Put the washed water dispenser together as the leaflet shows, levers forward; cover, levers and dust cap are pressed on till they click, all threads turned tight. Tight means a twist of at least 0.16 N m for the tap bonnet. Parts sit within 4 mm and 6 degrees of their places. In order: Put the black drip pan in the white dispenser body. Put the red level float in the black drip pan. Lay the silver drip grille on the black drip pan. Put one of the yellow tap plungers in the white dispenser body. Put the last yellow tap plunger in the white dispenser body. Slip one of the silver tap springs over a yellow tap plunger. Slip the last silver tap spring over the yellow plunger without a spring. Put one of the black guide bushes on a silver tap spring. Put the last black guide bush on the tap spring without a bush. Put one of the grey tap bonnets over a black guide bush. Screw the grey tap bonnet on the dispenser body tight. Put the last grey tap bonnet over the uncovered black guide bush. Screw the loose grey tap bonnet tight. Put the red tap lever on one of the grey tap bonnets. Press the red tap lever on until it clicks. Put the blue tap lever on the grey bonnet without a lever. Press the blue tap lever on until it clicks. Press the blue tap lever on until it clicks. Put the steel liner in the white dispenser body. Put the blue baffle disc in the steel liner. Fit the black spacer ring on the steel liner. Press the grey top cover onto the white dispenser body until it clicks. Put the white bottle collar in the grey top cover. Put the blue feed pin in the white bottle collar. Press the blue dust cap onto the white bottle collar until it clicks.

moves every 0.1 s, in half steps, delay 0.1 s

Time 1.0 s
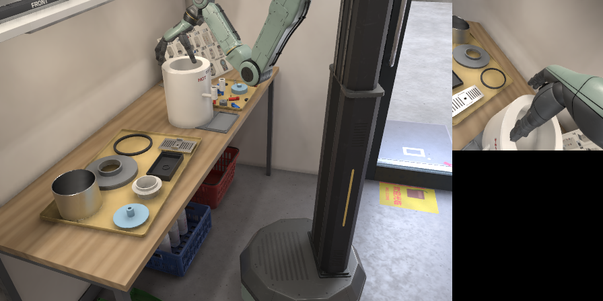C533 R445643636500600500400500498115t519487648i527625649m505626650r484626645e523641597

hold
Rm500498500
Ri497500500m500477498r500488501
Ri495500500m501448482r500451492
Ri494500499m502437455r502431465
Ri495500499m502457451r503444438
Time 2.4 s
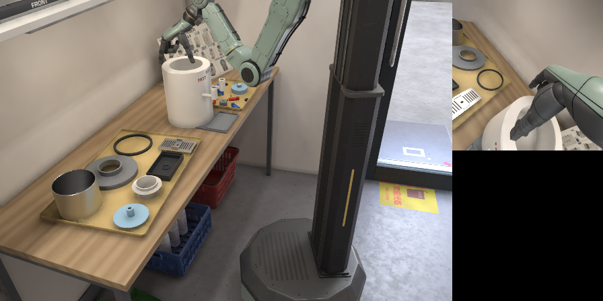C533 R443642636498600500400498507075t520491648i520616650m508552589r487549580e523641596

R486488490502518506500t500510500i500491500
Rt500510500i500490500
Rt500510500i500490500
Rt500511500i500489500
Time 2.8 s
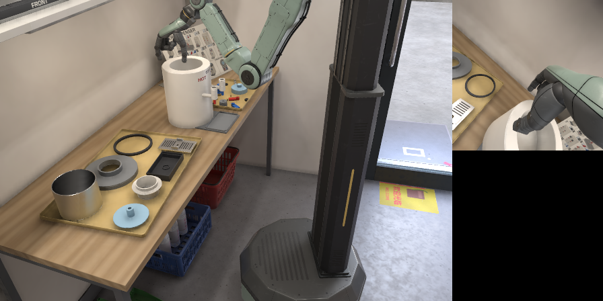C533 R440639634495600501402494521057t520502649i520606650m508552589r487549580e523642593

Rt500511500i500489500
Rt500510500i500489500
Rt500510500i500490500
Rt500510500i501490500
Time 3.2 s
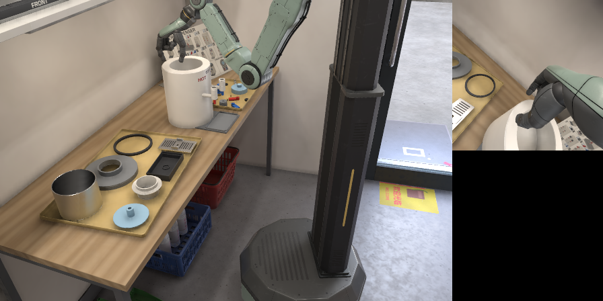C533 R440639634494600501402494520034t520518649i520590650m508552589r487549580e523642593

Rt500510500
Rt500510500i501494500 B496500506
Rt500501499i500495499 B490500517
Rt501514496i502482495m500501498r500500498 B483500530
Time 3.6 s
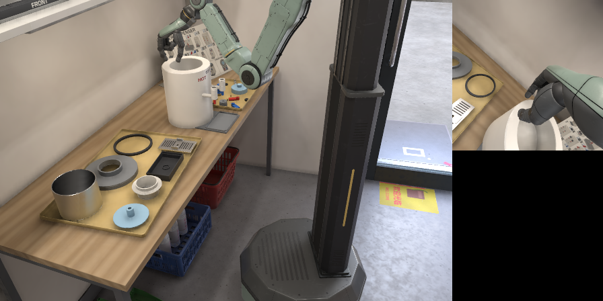C533 R440639633495600501402494520017t520530649i521580650m508552589r487549580e523642592

R504496496500500500500t500502500i500499500m500501501r499500500 B476499541
Rt499501501m500500501r500500501 B471499550
Rt499498501i499503501r500500501 B468498554
Rt501516496i502484495m500500497r500500498 B466498557
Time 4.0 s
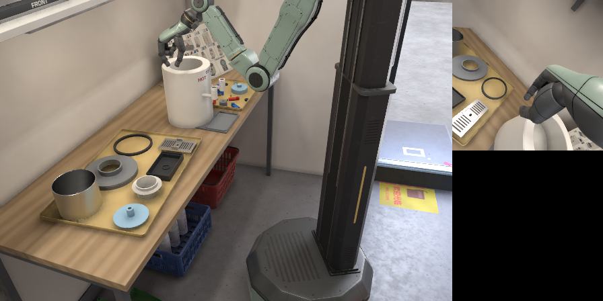C533 R443639617495600501400495508009t520535648i521574650m508553589r486548580e530642587

Rt500501500i499502500m499500500r500499500 B466498556
Ri499508502m500500501r500500501 B468498552
R500500500r500500501 B472499546
Rt500497501 B478499537
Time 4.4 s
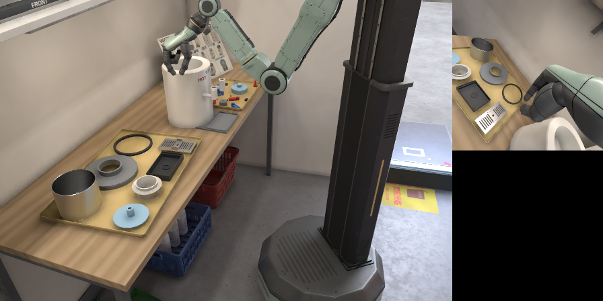C533 R451639594495600500401495491005t519539648i521573649m508553589r487548580e542642580

B484499527
R496502502 B491500514
B498500507
R498502502 B500500516
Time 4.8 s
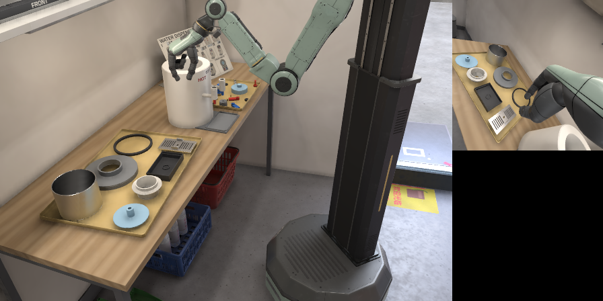C533 R457639584495600499402494482010t519536649i521577650m508553590r486548580e549642577

R498502498 B500500530
R500500496 B500500538
B501500535
B500500524
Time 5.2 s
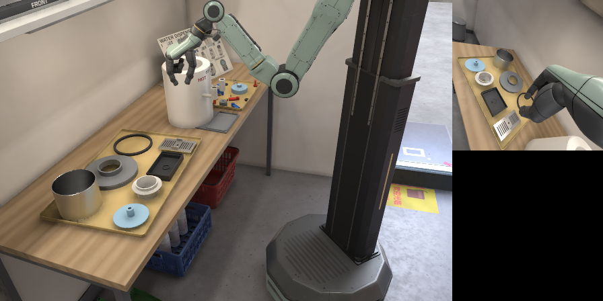C533 R456639573495600499403495475010t519536649i521577650m508553590r486548580e549642573

B500500510
R500500506
R500500504
hold
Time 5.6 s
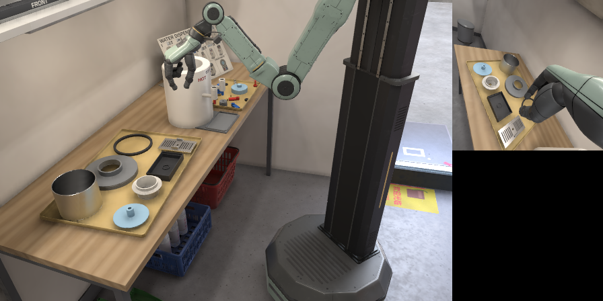C533 R456639566495600499405495470010t519536649i521577650m508553590r486548580e549642570

hold
hold
hold
R496530494500506502500
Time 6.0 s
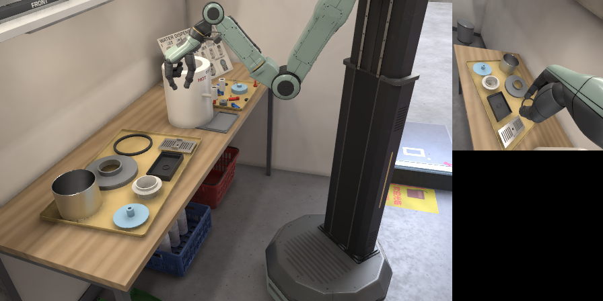C533 R456639566495600499405495470010t519536649i521577650m508553590r486548580e549642570

R490562484498514504500
R485586474498522504500
R481600468500530508500
R479608467500538510500
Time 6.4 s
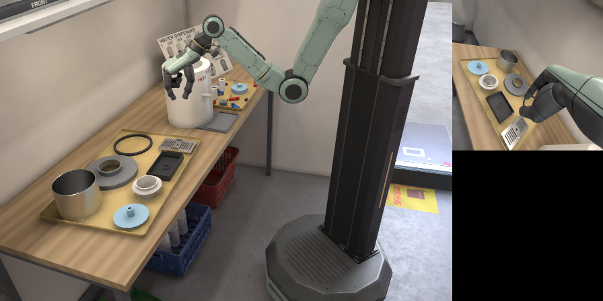C533 R454651563493600498402493480010t519536649i521577650m508553590r486548580e556645567

R481612468500540510500
R483614470500542512500
R485614472500542512500
R489610478502536512500
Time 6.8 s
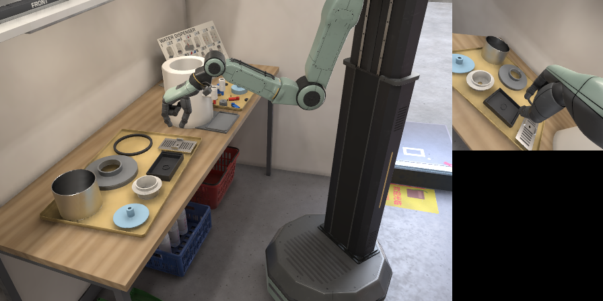C533 R449675557487599501401487510010t519536649i521577650m508553590r486548580e569649562

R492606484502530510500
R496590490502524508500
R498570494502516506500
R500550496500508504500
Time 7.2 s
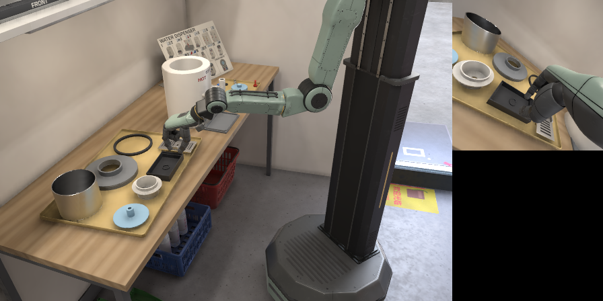C533 R447698553482598507407481533010t519536649i521577650m508553590r486548580e572650559

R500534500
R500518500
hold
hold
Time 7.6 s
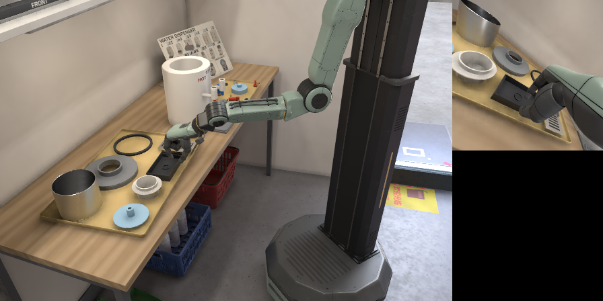C533 R447706553481598507409480536010t519536649i521577650m508553590r486548580e571650559

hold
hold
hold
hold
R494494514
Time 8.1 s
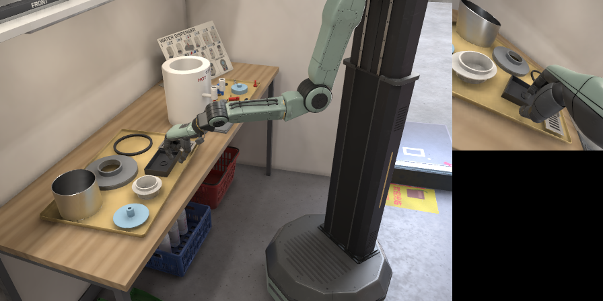C533 R447706553481598507409479536010t519536649i521577650m508553590r486548580e571650559

R489488526
R487488530500498500500
R489494526502498500500
R494504516
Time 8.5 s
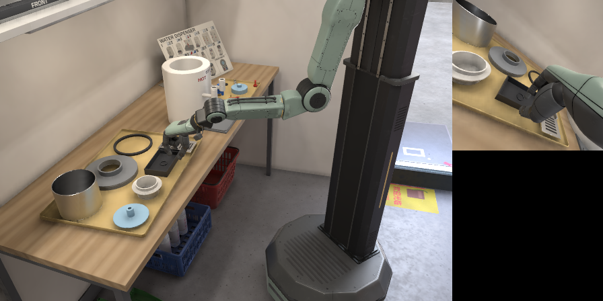C533 R445705557481598507409479536010t519536649i521577650m508553590r486548580e570649560

R498512504
R500510500
hold
hold
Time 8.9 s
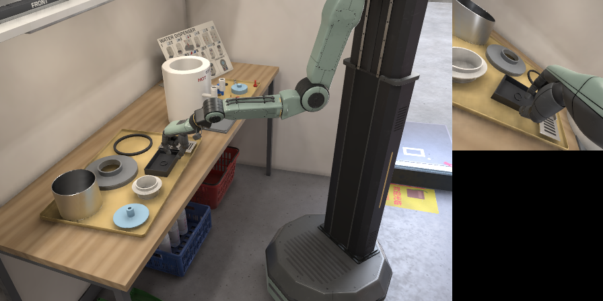C533 R444706559481598508409479535010t519536649i521577650m508553590r486548580e569649560

hold
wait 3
R498512500
R496524498
R496526496498500500500
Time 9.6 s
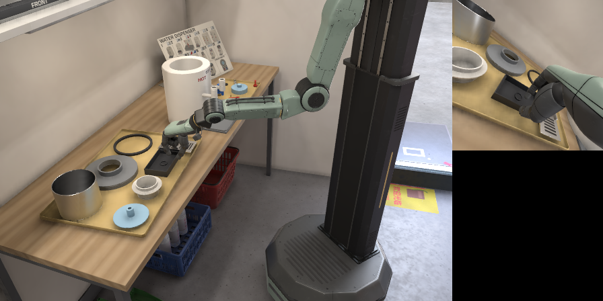C533 R444707559481598508409479535010t519536649i521577650m508553590r486548580e569649560

R498522494
R500518496
R498512496
R500506498
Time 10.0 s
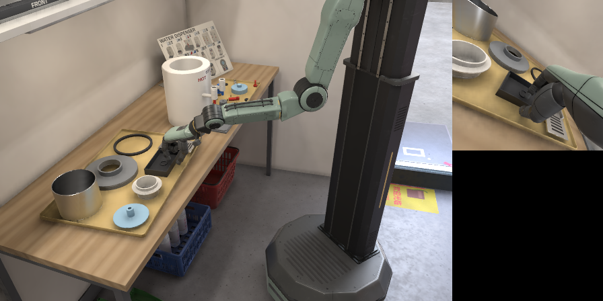C533 R443712558481598507409480535010t519536649i521577650m508553590r486548580e568649560

hold
R500500500
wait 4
Rt500504500i500497500
Rt500506500i500495500
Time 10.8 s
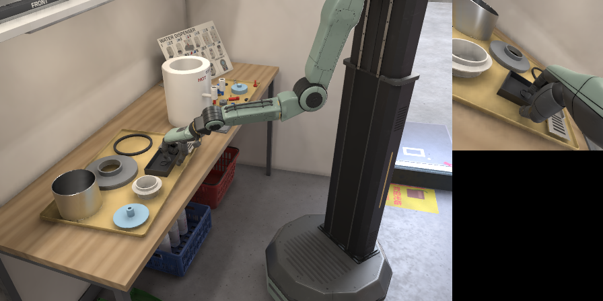C533 R443713558481598507409479535010t519536649i521577650m508553590r486548580e568649560

Ri500495500
Rt500505500i501495500
Rt500504500i501495500
Rt500504500i501495500
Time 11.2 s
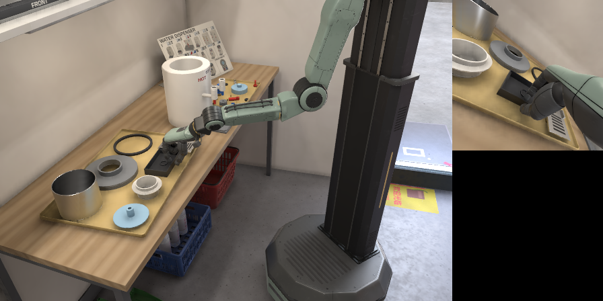C533 R443713558481598507409479535001t519542649i521571650m508552590r486548580e568649560

Rt500505500i500495500
Rt500505500i500495500
Rt500501500
Rt501509496i502490496m500500498r500500498
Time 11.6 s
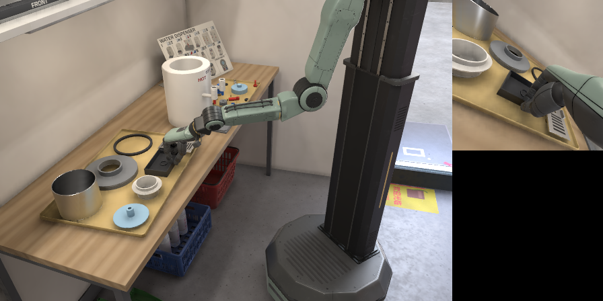C533 R443713558481598507409479535000t520546649i522566651m508552590r486548580e568649560

R500494500t502518492i503482491m500499496r500500496
R500478500t503525489i505477488
R500466500m500500496r500500496
R500464500t503522491m500500496r500500497
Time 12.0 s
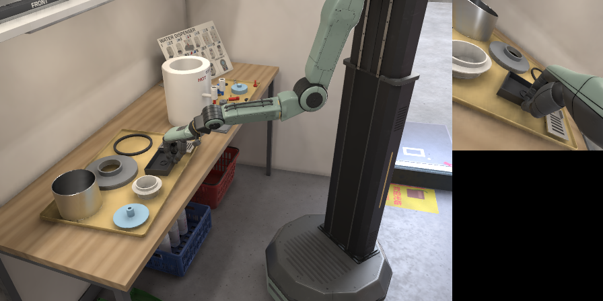C533 R443711558481598507409480535000t519548648i522564650m508552586r487548576e568649560

R506460506m500500496r500500497
R514454518m500500496r500501497
R523446535
R526436557500502500500m500500496r500501497
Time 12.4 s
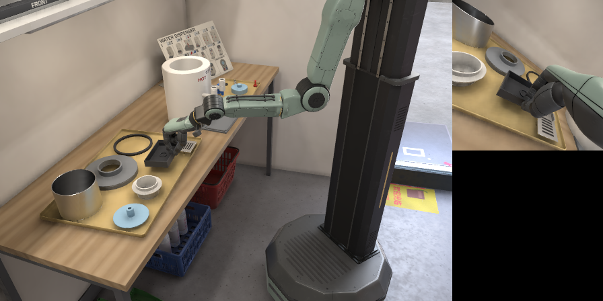C533 R445702560481598507409479535000t519549648i522564650m508552581r487549572e571650560

R530442569500504500500
R536462571500506500500m500501497r500501497
R550490567502508500500
R568516560502512500500
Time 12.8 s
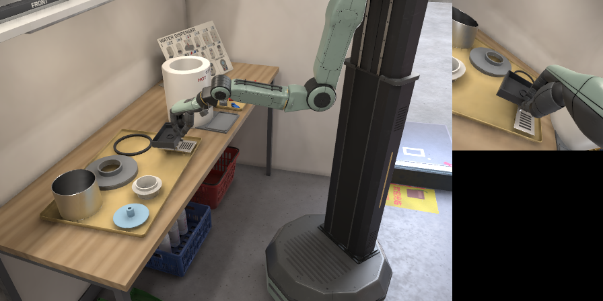C533 R452690574481598507410479538000t519549648i522564650m508552577r486550569e577651563

R584534560502514500500m500501499r500501499
R588540562502514500500
R586540566500514500500
R582536570500516500500
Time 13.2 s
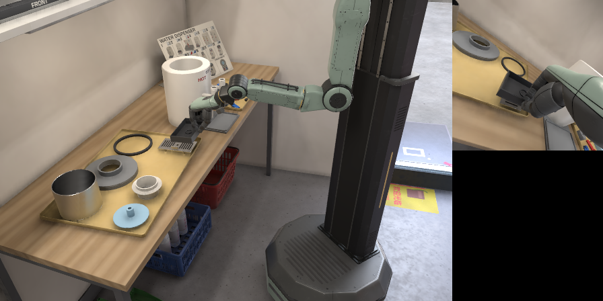C533 R469696588481598510414479546000t519549648i522564650m508554576r486551567e593652563

R576530578502514500500
R570524588502510500500
R561516592502508500500
R549510593
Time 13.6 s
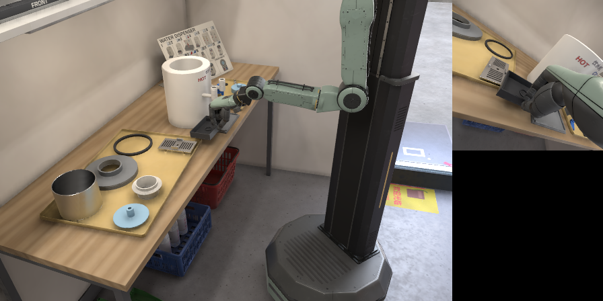C533 R487703605482598511418479554000t519549648i522564649m508554576r486551567e605651558

R541506593
R533502593
R524500587
R516500570
